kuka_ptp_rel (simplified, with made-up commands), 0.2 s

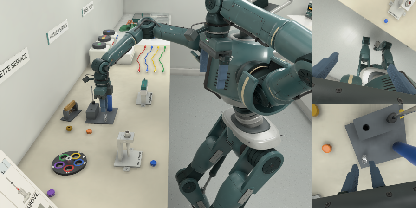R joints 101 42 -123 81 -77 65 -124, 530 -287 78, 0 0 -100, -38 -92 0, 25. L joints 155 53 -103 124 -36 102 -108, 239 193 421, 0 0 -100, 0 -100 0, 110. Torso joints 397. Base. Camera 589 880 752, -22 -84 -49, -97 25 1

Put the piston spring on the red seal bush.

R: PTP_REL {A1 -1.59, A2 -0.27, A3 -0.16, A4 -0.51, A5 -0.65, A6 -1.39, A7 0.07}
